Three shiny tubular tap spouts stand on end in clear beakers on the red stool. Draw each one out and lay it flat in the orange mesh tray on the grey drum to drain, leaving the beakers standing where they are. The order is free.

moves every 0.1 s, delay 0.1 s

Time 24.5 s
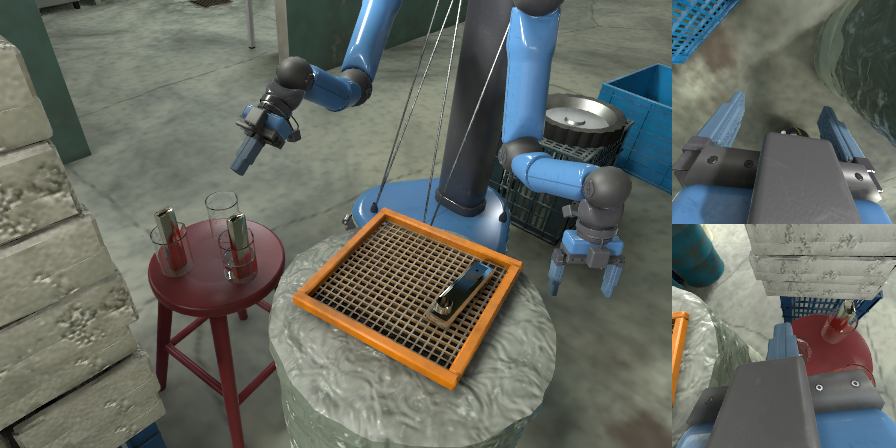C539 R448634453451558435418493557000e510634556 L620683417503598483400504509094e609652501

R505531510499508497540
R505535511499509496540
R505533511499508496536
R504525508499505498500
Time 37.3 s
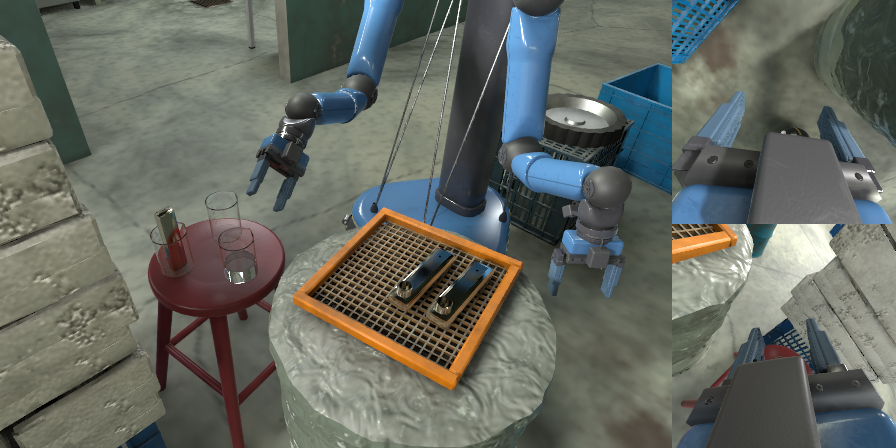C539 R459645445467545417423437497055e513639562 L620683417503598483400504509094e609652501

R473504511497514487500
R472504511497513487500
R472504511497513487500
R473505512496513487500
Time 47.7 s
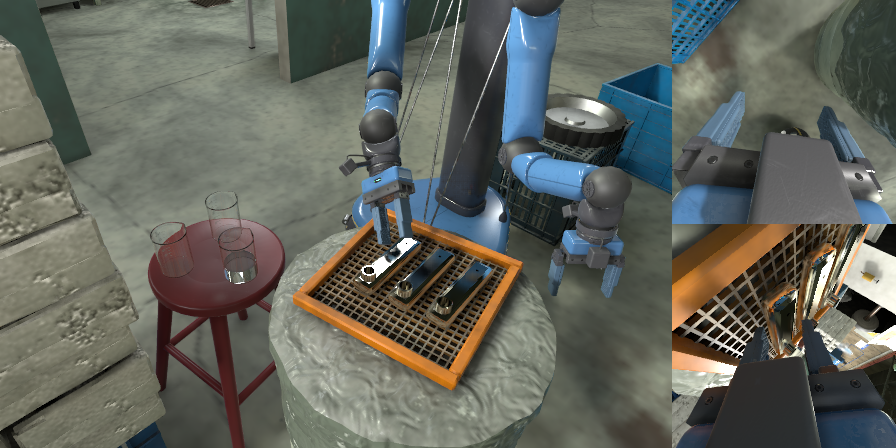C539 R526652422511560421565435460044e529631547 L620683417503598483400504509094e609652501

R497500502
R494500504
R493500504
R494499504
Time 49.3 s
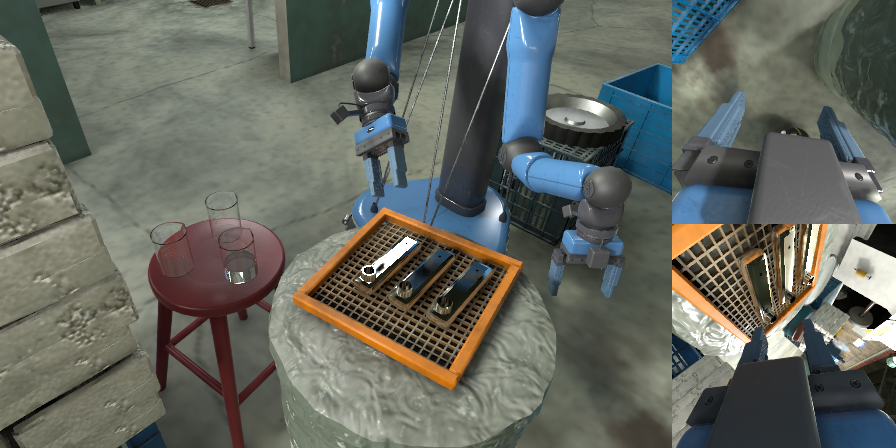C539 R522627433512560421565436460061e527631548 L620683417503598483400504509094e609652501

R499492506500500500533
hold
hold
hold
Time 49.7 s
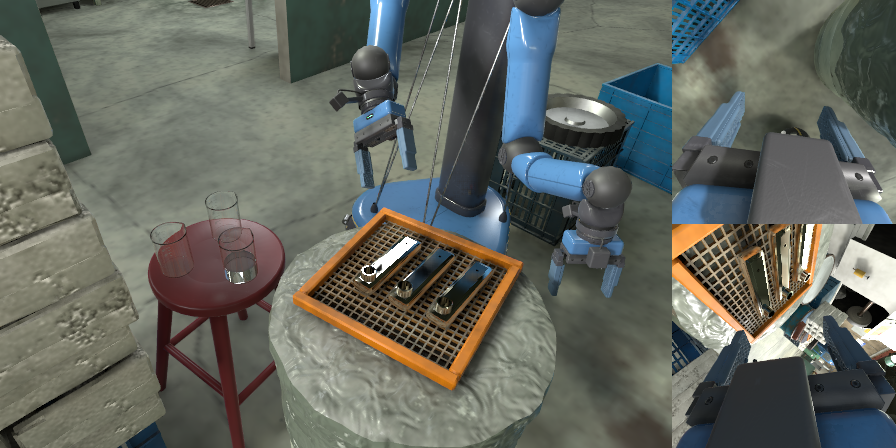C539 R521625434512560421565436460094e526631548 L620683417503598483400504509094e609652501

R500499500
hold
hold
hold
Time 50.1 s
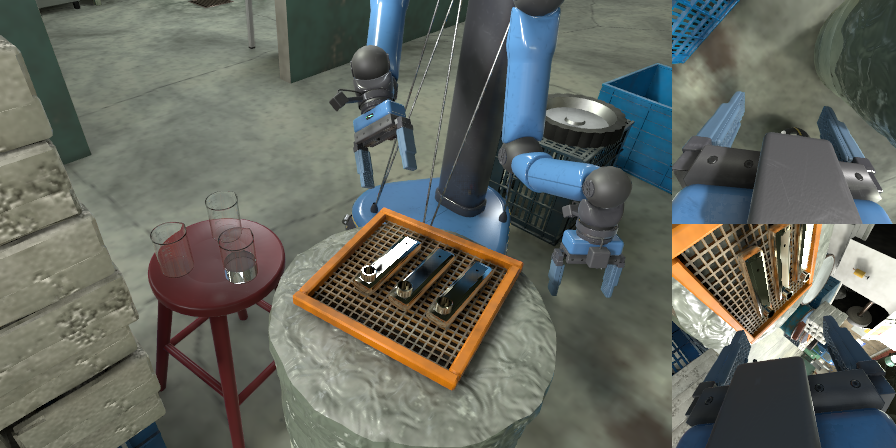C539 R521625434512560421565436460094e526631548 L620683417503598483400504509094e609652501

hold
hold
hold
hold
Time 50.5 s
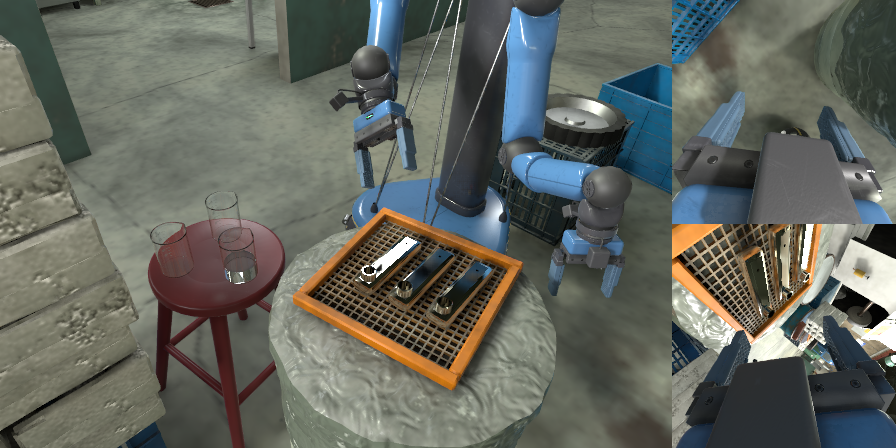C539 R521625434512560421565436460094e526631548 L620683417503598483400504509094e609652501

hold
hold
hold
hold
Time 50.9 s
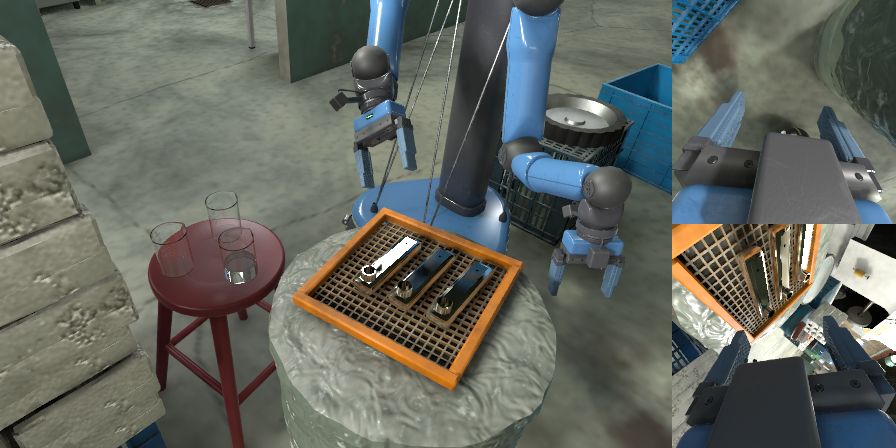C539 R521625434512560421565436460094e526631548 L620683417503598483400504509094e609652501

hold
hold
hold
hold
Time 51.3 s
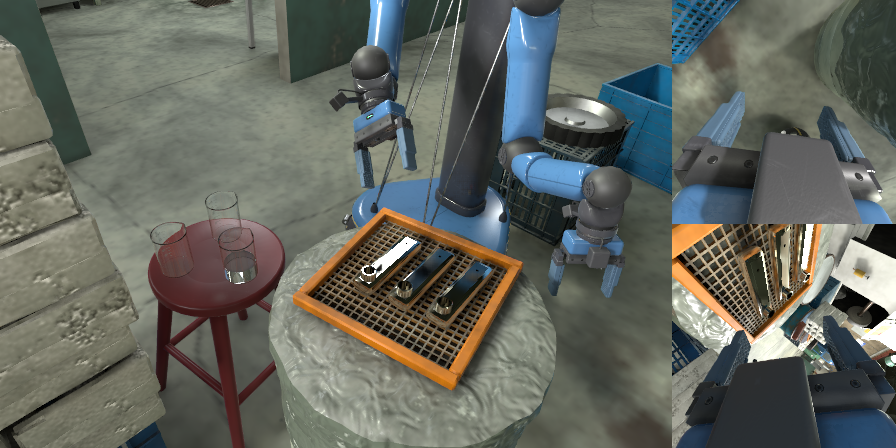C539 R521625434512560421565436460094e526631548 L620683417503598483400504509094e609652501

done
